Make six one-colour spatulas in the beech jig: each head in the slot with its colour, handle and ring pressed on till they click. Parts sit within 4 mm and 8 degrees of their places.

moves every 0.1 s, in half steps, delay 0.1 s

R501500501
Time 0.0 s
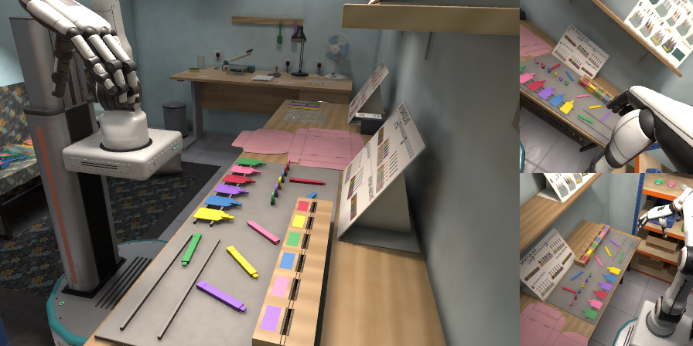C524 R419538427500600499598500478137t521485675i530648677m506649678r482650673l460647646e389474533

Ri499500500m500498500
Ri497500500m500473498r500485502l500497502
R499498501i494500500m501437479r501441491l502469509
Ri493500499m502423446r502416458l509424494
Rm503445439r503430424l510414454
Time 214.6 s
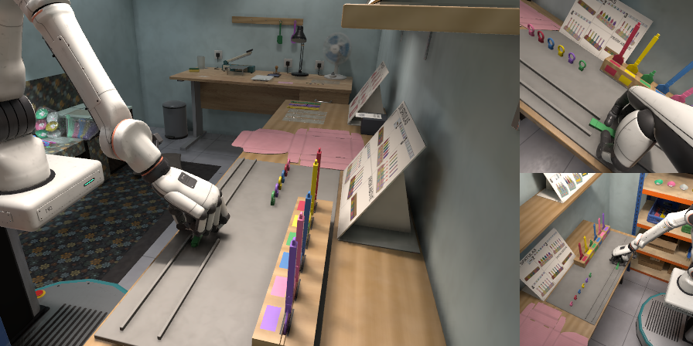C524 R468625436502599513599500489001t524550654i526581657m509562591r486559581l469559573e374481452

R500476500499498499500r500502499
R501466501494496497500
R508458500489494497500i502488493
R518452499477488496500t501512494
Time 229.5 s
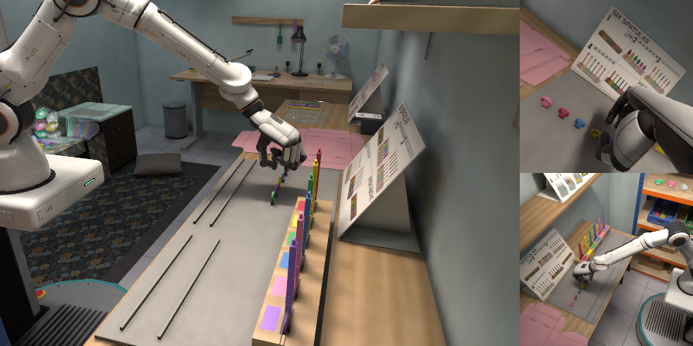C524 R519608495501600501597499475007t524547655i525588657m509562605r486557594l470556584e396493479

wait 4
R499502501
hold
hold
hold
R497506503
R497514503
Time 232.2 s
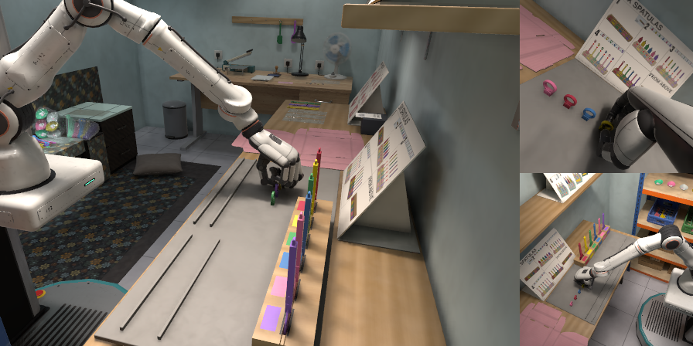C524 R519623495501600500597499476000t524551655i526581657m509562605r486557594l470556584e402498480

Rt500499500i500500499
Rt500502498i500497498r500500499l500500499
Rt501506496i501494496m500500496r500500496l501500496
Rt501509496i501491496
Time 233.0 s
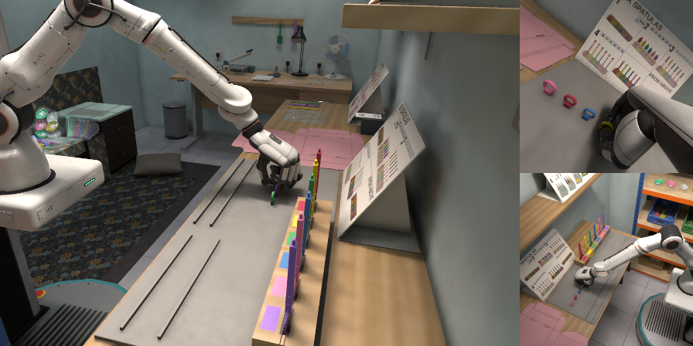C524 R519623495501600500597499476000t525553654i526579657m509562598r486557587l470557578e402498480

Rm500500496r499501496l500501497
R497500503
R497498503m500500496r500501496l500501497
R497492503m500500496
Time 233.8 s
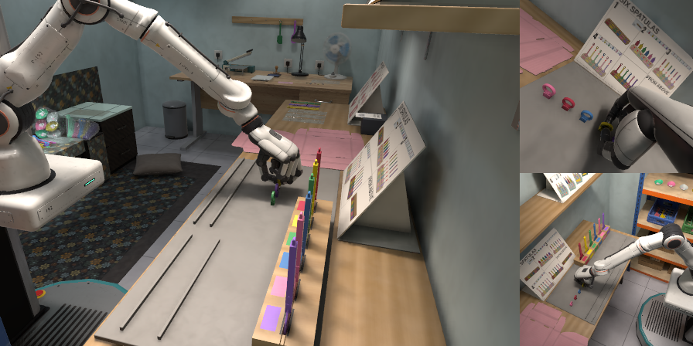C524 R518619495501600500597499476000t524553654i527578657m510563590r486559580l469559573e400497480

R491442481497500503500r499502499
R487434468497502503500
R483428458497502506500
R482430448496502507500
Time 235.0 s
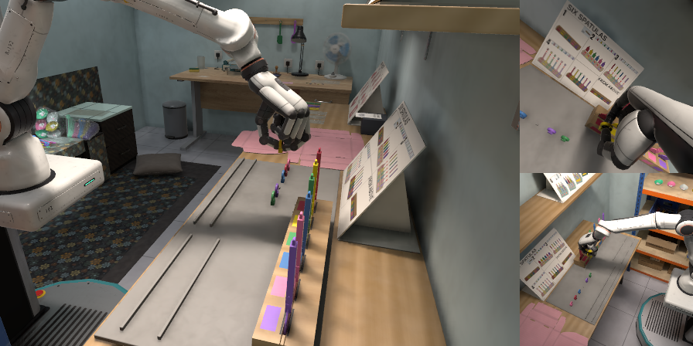C524 R516577456492600498596507472000t524553654i527578657m510564589r485561579l469560572e386485466

R532452418503498500500
R535460423504498499500
R539462422503498497500
R539472431502496496500
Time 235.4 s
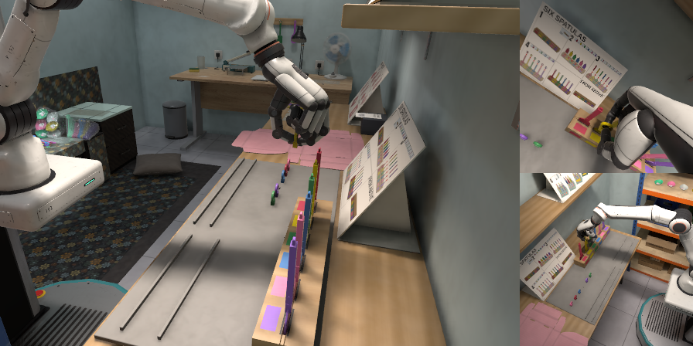C524 R523567438491600501596509473000t524553654i527578657m510564589r485561579l469560572e392489459

R535484440503496494500
R526492454502496493500
R518498467
R512502483
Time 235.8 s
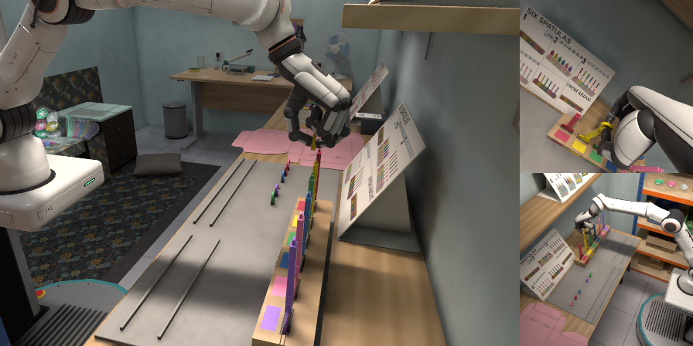C524 R531564425494600502597506477000t524553654i527578657m510564589r485561579l469560572e399496453

R504506493500500497500
R499504501
hold
R498500504
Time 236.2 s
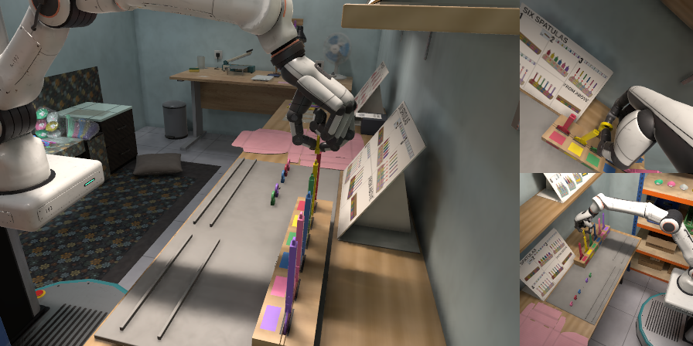C524 R532565423495600503597505477000t524553654i527578657m510564589r485561579l469560572e401497451

hold
hold
R497506503i501491494
R496512504499502501500
R496514504499504501500
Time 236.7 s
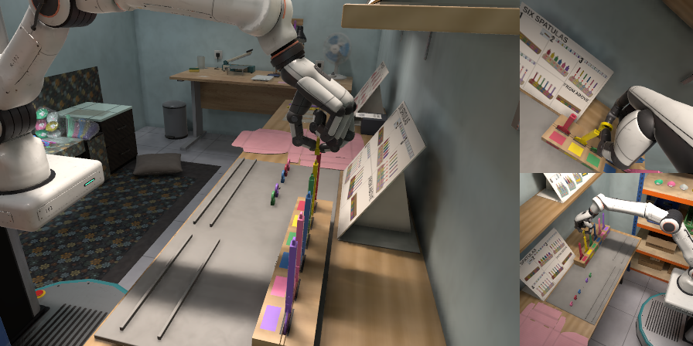C524 R532566423495600502597506476000t524553654i526578657m510564589r485561579l469560572e401497451

R497510503499504499500
R496506501
R497502503
hold
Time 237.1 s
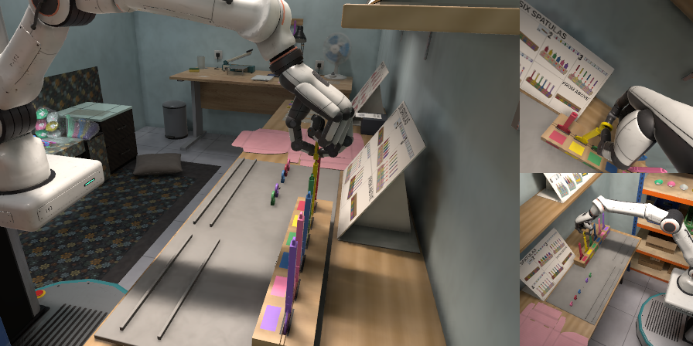C524 R532568423495600502597505475000t524553654i526578657m510564589r485561579l469560572e400497452

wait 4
R497500503501498504500
R499502501503494506500
R499508501501494504500
R497512503
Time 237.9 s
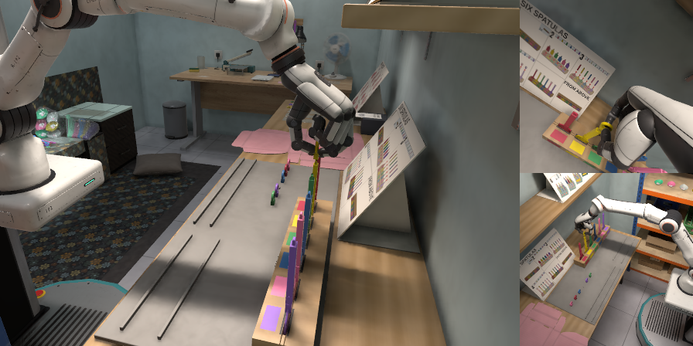C524 R532568423493600503597508477000t524553654i526578657m510564589r485561579l469560572e402499451

hold
hold
hold
hold
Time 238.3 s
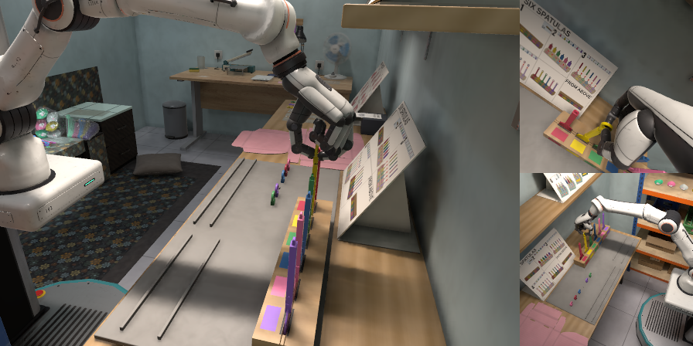C524 R532570423492600503597508478000t524553654i526578657m510564589r485561579l469560572e402499451

R497504503
R497508503
R497510503
R497508503
hold
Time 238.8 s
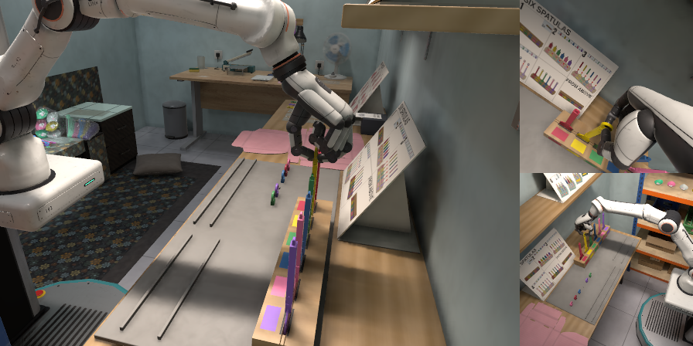C524 R532571423492600503597508478000t524553654i526578657m510564589r485561579l469560572e402499451

hold
R500498503t501507498
R500492503
R497492503500500500500
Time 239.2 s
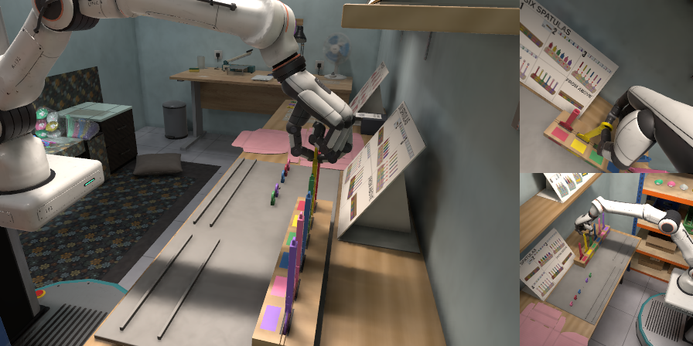C524 R532571423492600503597508478000t524553654i526578657m510564589r485561579l469560572e402499451

hold
R497498503
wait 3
R499500501
R500502500503500500500
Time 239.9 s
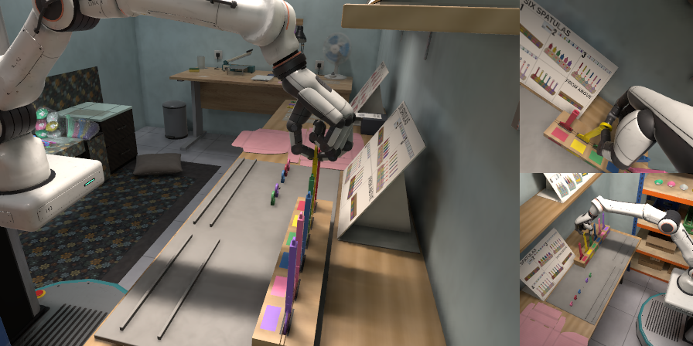C524 R532570423492600503597508478000t525553655i526578656m510564589r485561579l469560572e402499451

R500504500
R499506501
R499502501
hold
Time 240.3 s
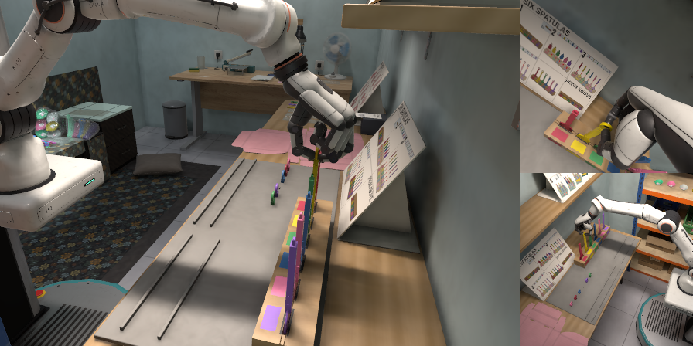C524 R532571423492600504597509478000t525553655i526578656m510564589r485561579l469560572e403500450

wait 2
Rt501504499i501496498
Rt499500500i500499500
Rt500499500i500501500
Rt500498500i500502500
Rt500497500i499503500
Rt500497500i499503500
Rt500494500i499507500m500498506r500498505l501497503
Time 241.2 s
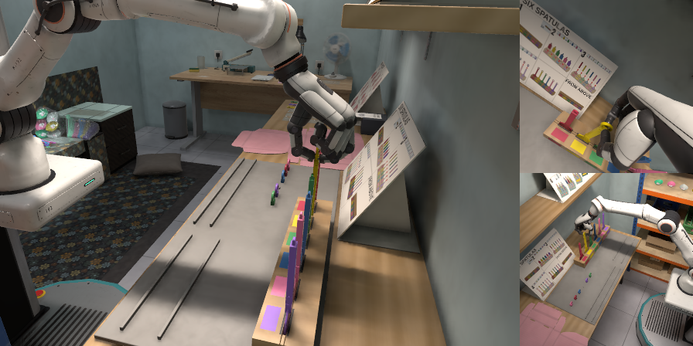C524 R532571423492600504597509478000t524551655i526580656m510564589r485561579l469560572e403500450

Rt500496500m500499508l500498504
Rt500498500m499500508r500497510l501497508
Rm499500508r500499506l501500505
Rm499499507r500500505l501500503
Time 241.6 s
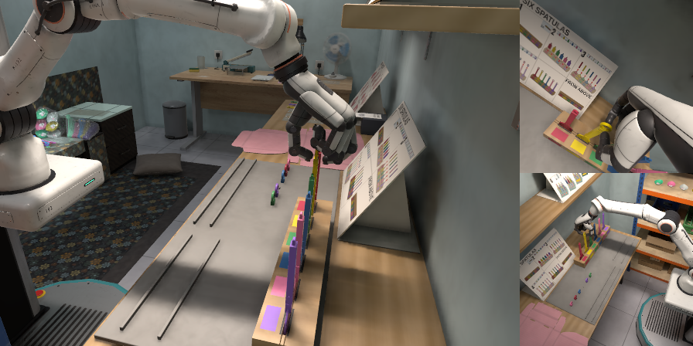C524 R532571423492600504597509478008t524546655i525587656m509563598r486558587l469556579e403500450

Rm500498506r500500503l501500502
Rm500500503r500500503l500500502
Rm500500502r500500503l500500502
Rr500499502l500500502
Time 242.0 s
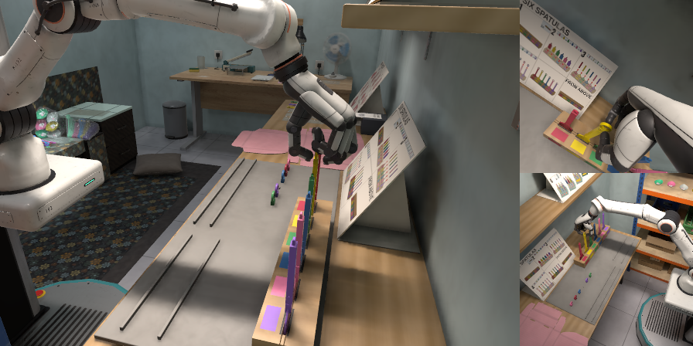C524 R532571423492600504597509478007t524546655i525587656m509561604r486558591l469556582e403500450

R497498503
R497496503r500499501l501499502
R497490503
R500482503
R500472503499500501500
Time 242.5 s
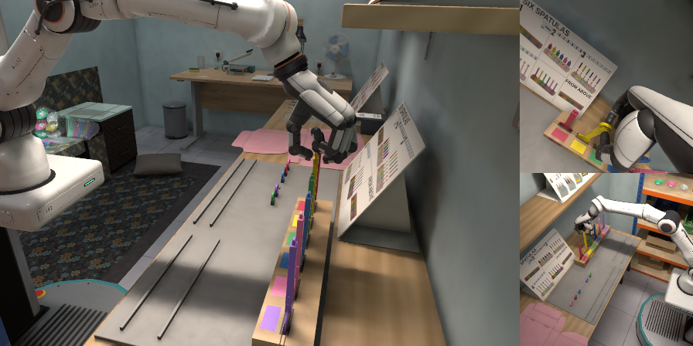C524 R532570423492600504597509478007t524546655i525587656m509561605r486557594l470556584e403500450

R498466507
R494462520497502500500
R486458532494504497500
R480464546495506494500
